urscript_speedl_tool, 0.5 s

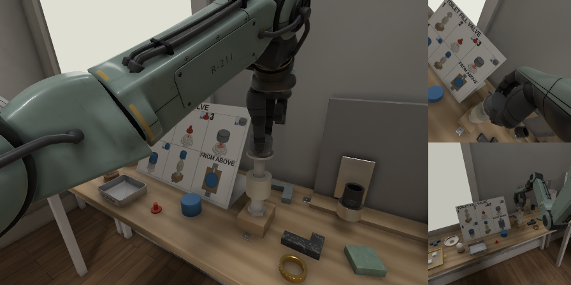R 97 178 441, 1 100 0, 30 0 95, 44, tips 19 24 148, 31 87 150, 8 87 150, -13 51 68. Base. Camera 416, -1 38 92, 100 4 0

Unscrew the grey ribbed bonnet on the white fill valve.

speedl(in_tool([0.000, 0.000, 0.002, 0.01, 0.00, -1.52]), a=5)
rq_move(190)
set_thumb([0.000, 0.000, 0.000])
set_index([0.000, 0.000, 0.000])
set_middle([0.000, 0.000, 0.000])
set_ring([0.000, 0.000, 0.000])
set_base([0.000, 0.000, 0.000])
